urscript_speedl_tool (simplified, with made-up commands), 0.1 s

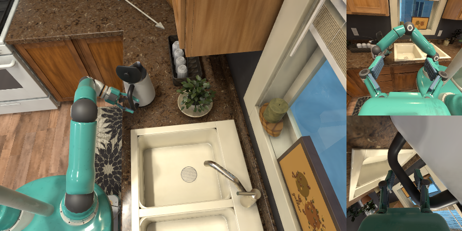R -215 952 621, 84 50 -18, 47 -54 70, 49. L -697 690 479, 100 7 -6, -6 -1 -100, 96. Camera 2009, -2 86 51, 100 2 0

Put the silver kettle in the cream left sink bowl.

right: speedl(in_tool([0.000, 0.000, 0.000, 0.00, 0.00, 0.00]), a=5)
right: rq_move(141)
left: speedl(in_tool([0.000, 0.000, 0.000, 0.00, 0.00, 0.00]), a=5)
left: rq_move(0)
